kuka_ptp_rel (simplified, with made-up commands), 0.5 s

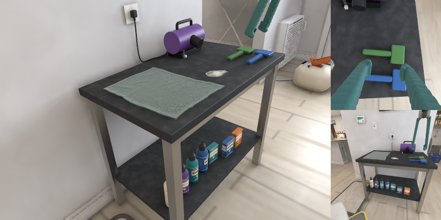R joints -5 18 91 10 54 -37, 942 134 931, 30 17 -94, 59 -80 4, 82. Torso joints 158. Camera -186 582 1202, 86 1 -51, -3 -100 -7

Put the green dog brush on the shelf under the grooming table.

PTP_REL {A1 2.93, A2 2.32, A3 -2.64, A4 1.89, A5 0.32, A6 -5.92}
